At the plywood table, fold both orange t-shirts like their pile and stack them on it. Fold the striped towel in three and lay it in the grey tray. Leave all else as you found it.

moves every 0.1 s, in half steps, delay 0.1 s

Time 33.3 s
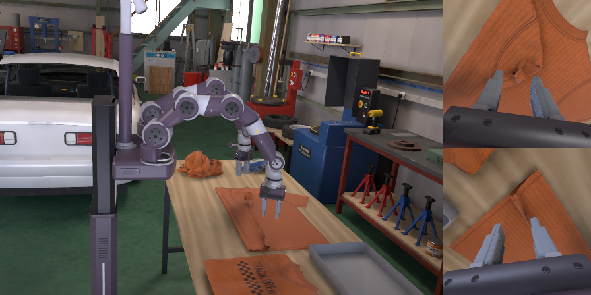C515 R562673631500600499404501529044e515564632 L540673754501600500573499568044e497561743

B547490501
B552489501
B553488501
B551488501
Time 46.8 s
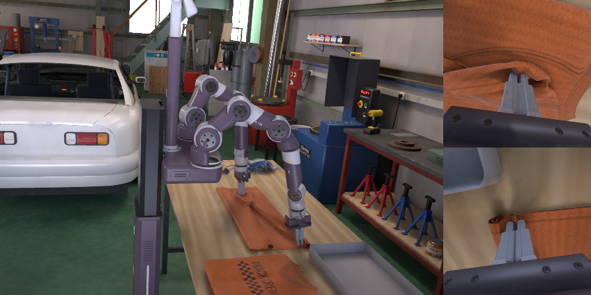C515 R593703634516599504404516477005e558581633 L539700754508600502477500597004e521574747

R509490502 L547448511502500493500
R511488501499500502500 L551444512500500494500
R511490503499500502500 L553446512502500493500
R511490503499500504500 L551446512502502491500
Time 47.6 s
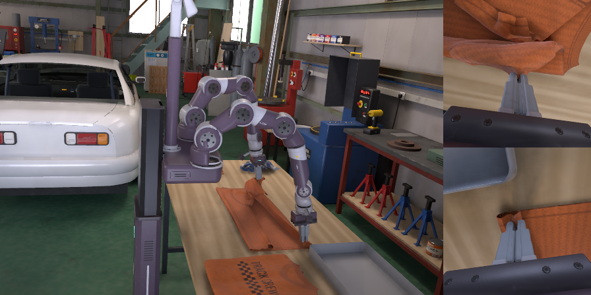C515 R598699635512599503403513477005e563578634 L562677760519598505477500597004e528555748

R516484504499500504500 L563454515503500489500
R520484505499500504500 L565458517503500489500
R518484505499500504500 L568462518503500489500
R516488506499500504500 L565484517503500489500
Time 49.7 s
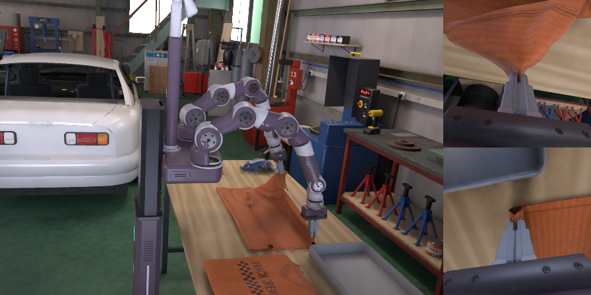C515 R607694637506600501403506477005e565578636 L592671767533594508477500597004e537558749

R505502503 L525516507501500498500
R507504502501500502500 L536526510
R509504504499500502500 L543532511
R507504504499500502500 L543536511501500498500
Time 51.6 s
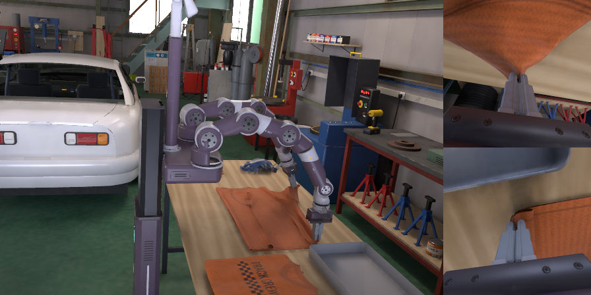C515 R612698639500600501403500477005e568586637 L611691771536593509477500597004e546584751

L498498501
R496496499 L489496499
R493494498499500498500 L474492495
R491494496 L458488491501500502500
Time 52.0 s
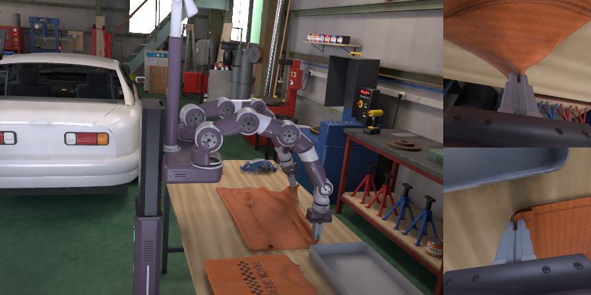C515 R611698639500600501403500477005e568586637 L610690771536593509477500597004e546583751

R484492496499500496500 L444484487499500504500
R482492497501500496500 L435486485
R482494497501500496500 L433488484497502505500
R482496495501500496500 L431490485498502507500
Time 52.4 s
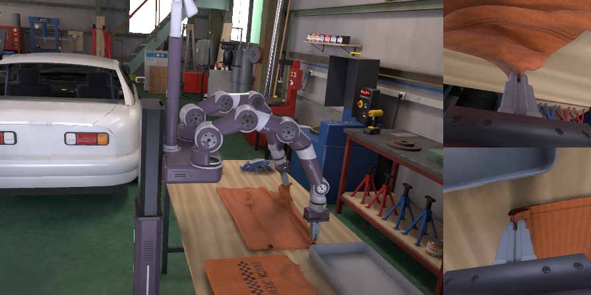C515 R609697638503600501403503477005e567582636 L598688768535593508477500597004e544575751

R479496493500500494500 L431492485498500507500
R476498495500500494500 L431494485498500507500
R476498495502500493500 L429498485498500507500
R476500495502500493500 L431502485498500507500
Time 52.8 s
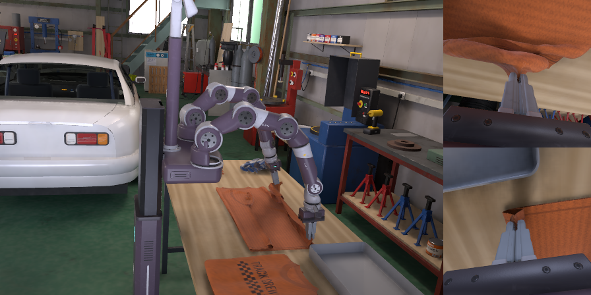C515 R604697637507600501403507477005e565579636 L584686765530595507477500597004e536569749

R475502493500500494500 L431508485498500509500
R477504492501500496500 L440510486498500509500
R480506495501500498500 L455510490498500507500
R487504498 L471508494
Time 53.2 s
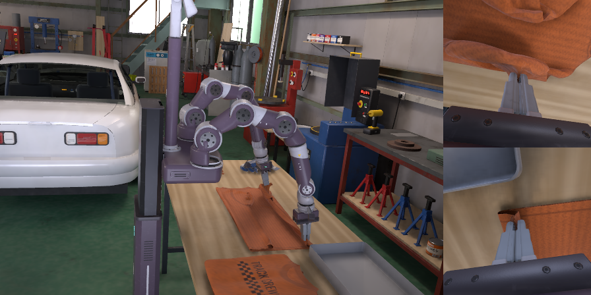C515 R600698636511599502403511477005e563577634 L572687762526596506477500597004e530568748

R493500498 L485504498
hold
hold
hold
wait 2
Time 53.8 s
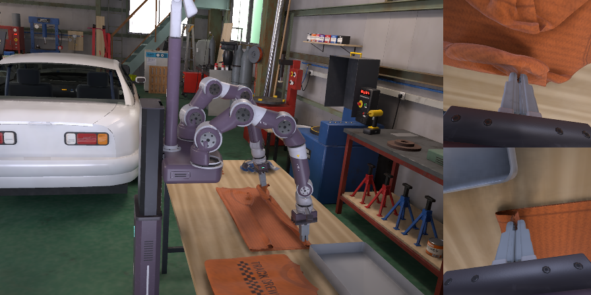C515 R598698636511599503403512477005e563577634 L568688762524597505477500597004e528568748

hold
R498498501
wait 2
R496500499501500498500 L488502495
R491502498501500496500 L477508492499500502500
R491504496501500496500 L468510491499500504500
R491506496501500496500 L460514491499500504500
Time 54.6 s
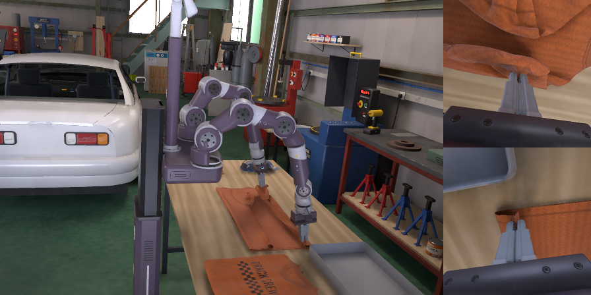C515 R598699636513599503404513477005e562577634 L566689761523597505477500597004e527569747

R491506496500500494500 L460516491499500504500
R489504497 L460518491499500504500
R489504497501500498500 L460520491499500504500
R491504498501500498500 L462520492499500504500
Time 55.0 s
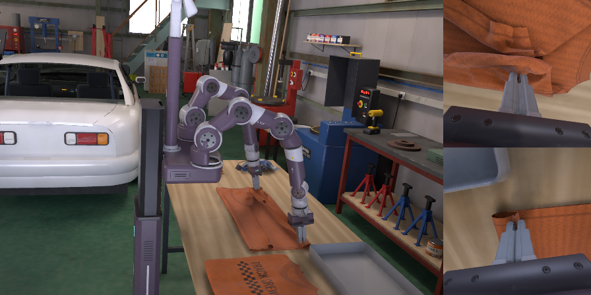C515 R596700635516599503404516477005e560579633 L558693759520598504477500597004e523571747

R493502498 L469516492499500504500
L478510496
R496500499 L487506498
hold
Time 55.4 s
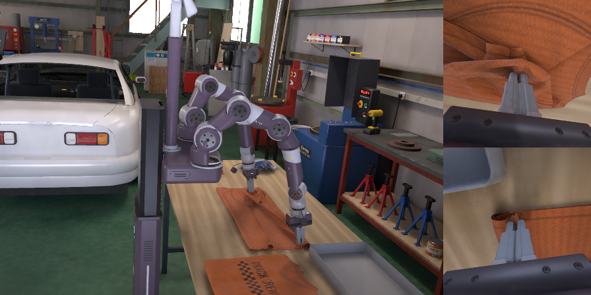C515 R594701635517599504404517477005e558580633 L552697757517598504477500597004e520574746

hold
hold
hold
R493500498499500498514 L496504499500500500511
R484502496499500498522 L491510498500500500518
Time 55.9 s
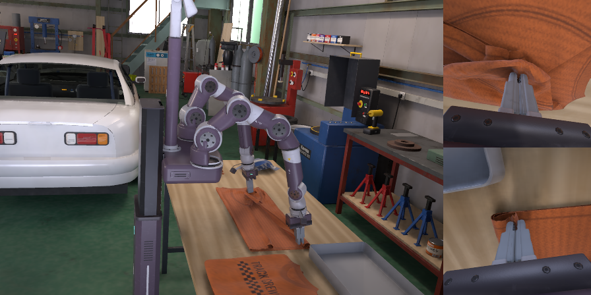C515 R594701635517599504404517477005e558580633 L551697757517598504477500597004e520574746

R480502495500500500500 L489508497
R480500495501500502500 L489504499500500500504
R480500495499500504500 L489502499
R480500495499500504504 L491498498500500500503
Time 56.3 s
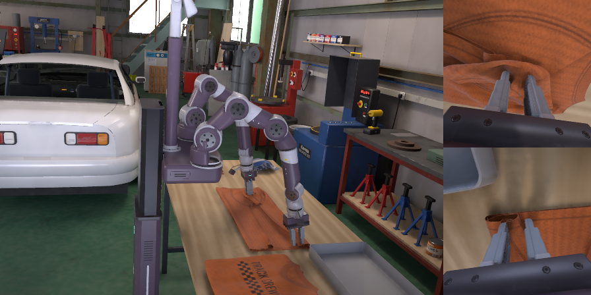C515 R591702634517599504404517477027e555580632 L550699757517598504477500597025e519576746

R480498497499500504500 L493498498
R480498495499500504500 L491498498500500500503
R480498495499500504500 L491498498
R480498495499500504504 L491500496500500500503
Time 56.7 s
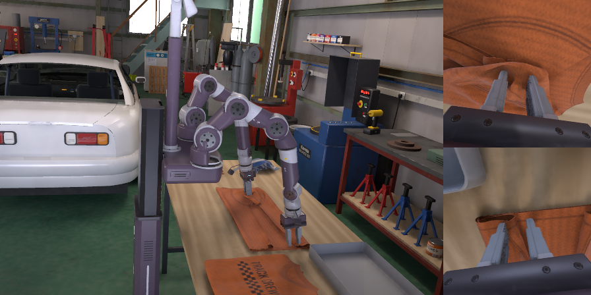C515 R587702633513599503404514477031e556579632 L548699756517598504477500597031e518576745

R480498495499500504500 L491500496
R482498495499500504500 L491498498
R487498498
hold
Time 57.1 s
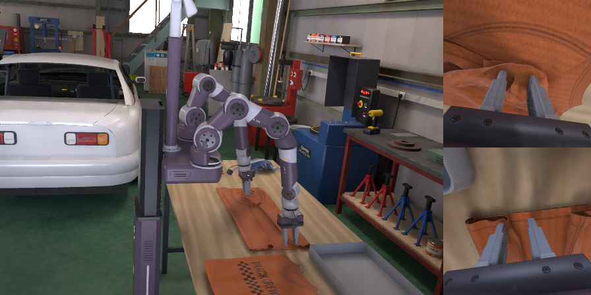C515 R583702632510599503403510477035e557578631 L547699756517598504477500597034e516576745

R498498499
hold
hold
R498498501
R496488499499502502503 L498486501501500502503
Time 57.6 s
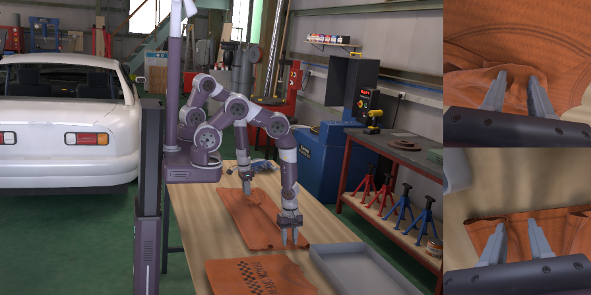C515 R583702632510600502403510477035e557578631 L546699756517599504477500597034e516576745

R491470498498508509500 L496462499499500504500
R485454498497512511505 L496446499498498509500
R478446496498518513500 L493442498497498511500
R478448496499522511500 L493448496497498511503
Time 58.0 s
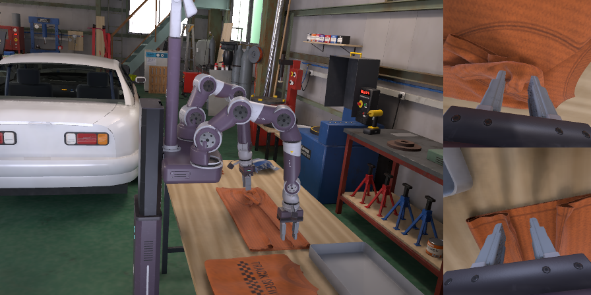C515 R581694632504600501401504483041e562571632 L546691756512599503476500597037e520568746

R479456498500526506500 L496458495498496507500
R479462500499528502500 L500468492497494505500
R480466502500530500500 L502474487497494505500
R481470506500530500500 L506478484499494504500
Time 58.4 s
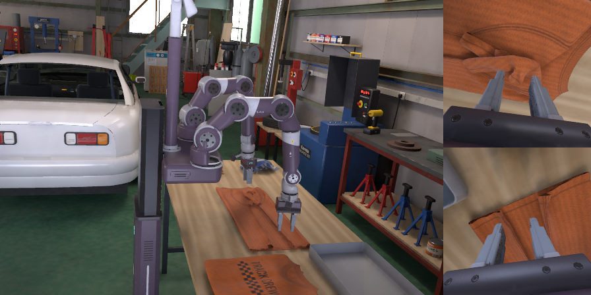C515 R576685631500600499400500504041e559561632 L546682755507600502473500596040e527557748

R481472507501528502500 L511478480499494502500
R481474507501526502503 L513480480499494502503
R483480507500522500500 L511486482
R486486508500516500500 L510488485500496500500
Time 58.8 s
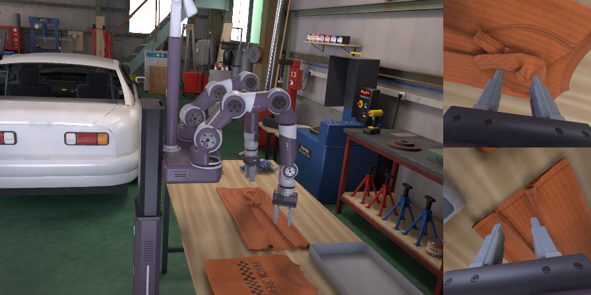C515 R573680633500600500403500523044e555555633 L549678751505600502469500595044e534551746

R488486508500516500500e516482506 L508490483e502494493
R488486508500516500500 L507494481498498501500
R488490508500516500500 L513492480498498501500
R486490510500516500500 L517490479498496501500
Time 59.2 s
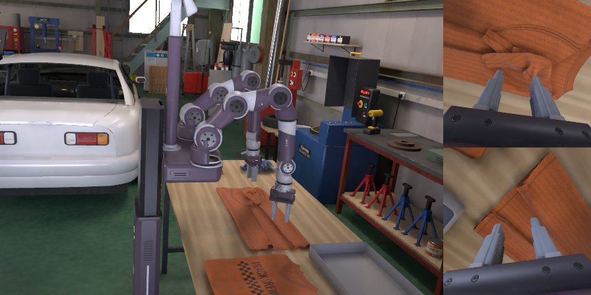C515 R570677635500600499407500536044e556551634 L551676747504600501467501594043e536550743

R484488511500516500500 L517488479499496504500
R484488515500522500500e491492511 L519490474500496506500e495500468
R481490520500528500500e485492515 L527490465502494506500e495504462
R477490521500528500500 L530492458502494506500
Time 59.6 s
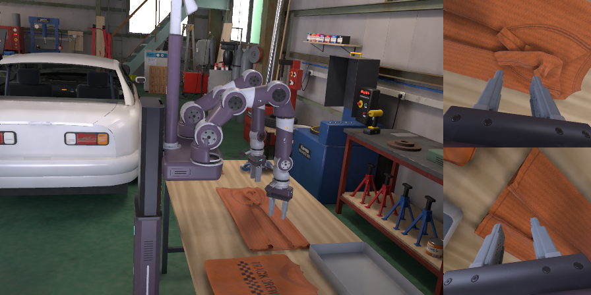C515 R567675638500600499414500551044e554549637 L555674741503600499464502593043e538548739

R479490521502526499500 L531490458501494504500
R482494518502522499500 L525496464499494502500
R487498514501516502500 L516500475
R494498508 L507498488
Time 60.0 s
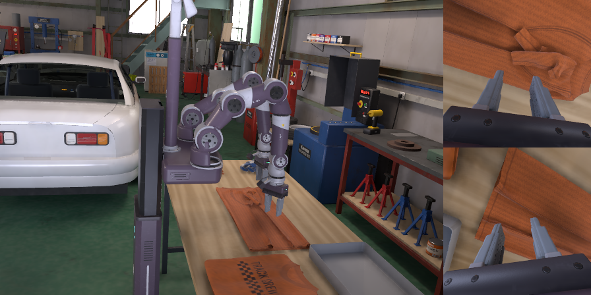C515 R564673642500600500424500566044e552547640 L562673733500600501460499592043e538550731

hold
L498498501
hold
B500499498
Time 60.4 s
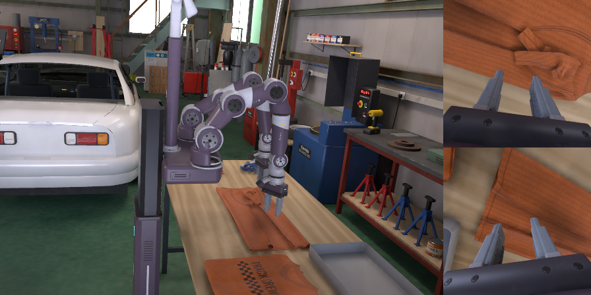C515 R563673642499600500426500567044e552547641 L562673732500600500460500592043e538550730

B498496488
B494491473
B491485457
B489480445
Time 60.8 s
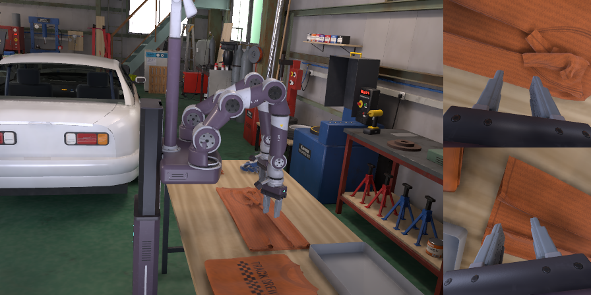C515 R561673635499600499429500571044e550547636 L565674724500600500466500594043e539550725

B487478437
B486477434
B486478436
B488481442
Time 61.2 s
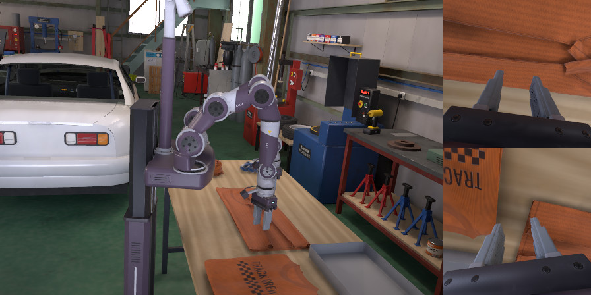C515 R547673606499600500444499583044e537547611 L568673693500600500484500599043e544550701

B490485454
B493489468
B497494485
hold
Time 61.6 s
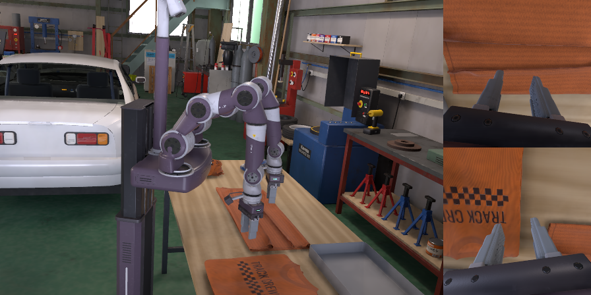C515 R535673590500600500455499589044e524547594 L566673674500600500497500600043e543550682

hold
hold
hold
hold
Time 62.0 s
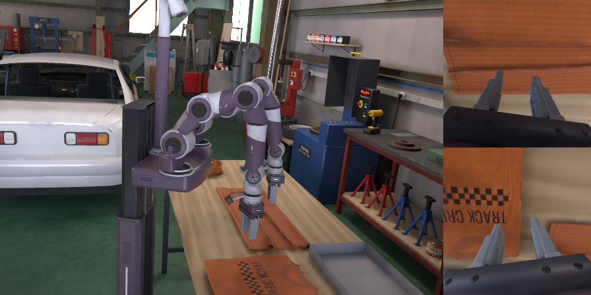C515 R535673590499600500455500589044e524547593 L567673674500600500497500600043e543550681

hold
hold
hold
hold
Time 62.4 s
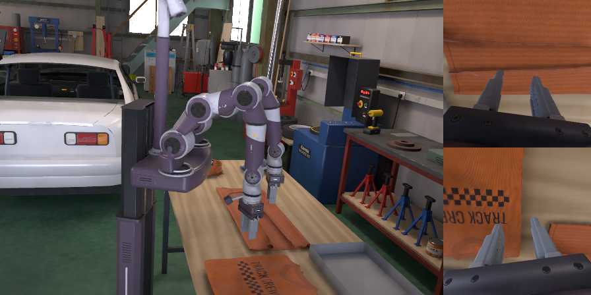C515 R535673590499600500455500589044e524547593 L567673674500600500497500600043e543550681

R508500527500504500500 L519500480500498500500
R516500554500508500500 L540500457500494500500
R523504572500510500500 L556504440500490500500
R528510583500512500500 L563510432500488500500
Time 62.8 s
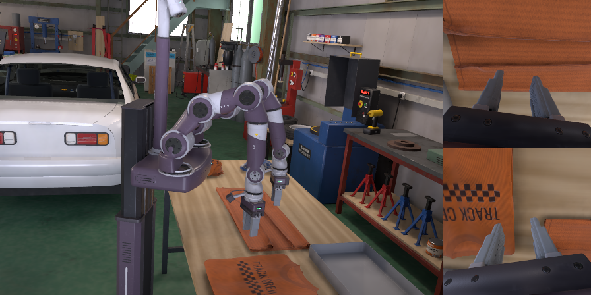C515 R538674597499600500459500591044e525547598 L573673668500600500493500600043e544552678

R528516581500514500500 L563514432498488501500
R524518574501514498500 L558518435498490499500
R517522566501514498500 L551524439498490499500
R512526557502514499500 L543526442499488498500
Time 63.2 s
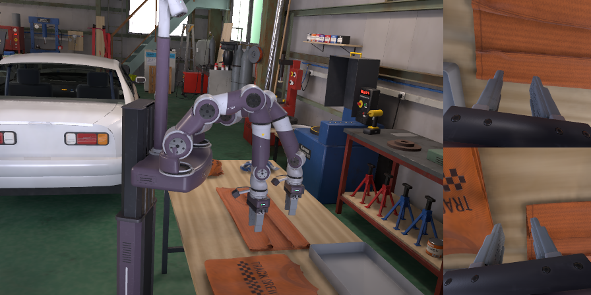C515 R544677614500600500468500595044e529551612 L586678653499600500485499599043e547563671

R509530545502514499500 L535530448499488498500
R504538534502512499500 L528538454498492499500
R501552527 L526554459498496499500
R500566521499502498500 L521566465
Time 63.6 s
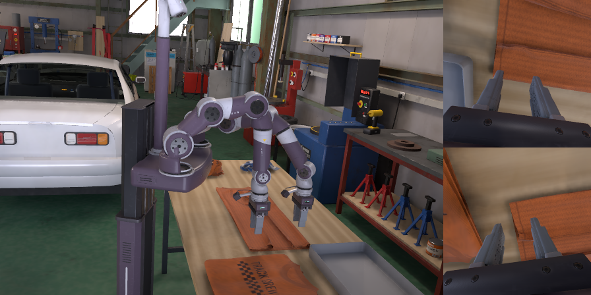C515 R546686623500600500477500597044e532558620 L594685642499600500478500597043e549577665

R500562515 L511564474
R498548509 L506550484
R497524503 L500528494
R498506501 L498508499
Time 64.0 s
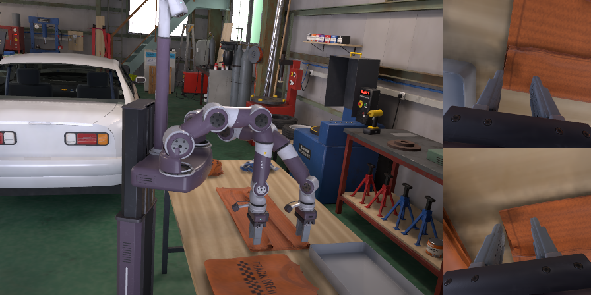C515 R546698625500600500477500597044e537570624 L597698637499600500477500597043e550594662

hold
hold
hold
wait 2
R500498500
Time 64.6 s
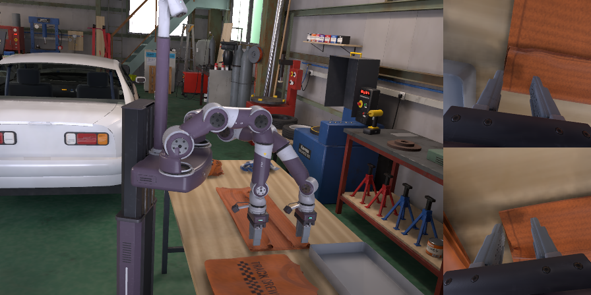C515 R546698625500600500477500597044e537571624 L597698637500600500478500597043e550595662

hold
R498498501
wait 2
R501508504 L499508504
R503518510 L501518510
R503522512501500502500 L501522512500498500500
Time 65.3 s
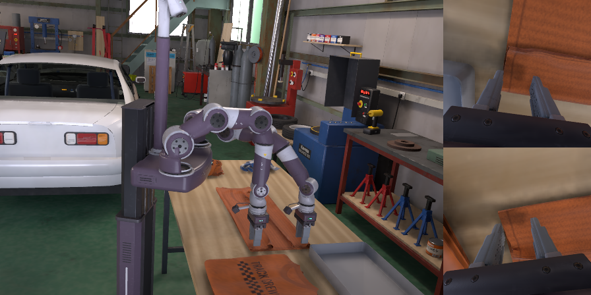C515 R546700626500600500477500597044e537572624 L597700638500600500478500597043e550596663

R503520510 L501520512
R500512506 L500512506
R499504502500500500497 L497502503500500500497
R498498501499500498508 L496498501500500500496
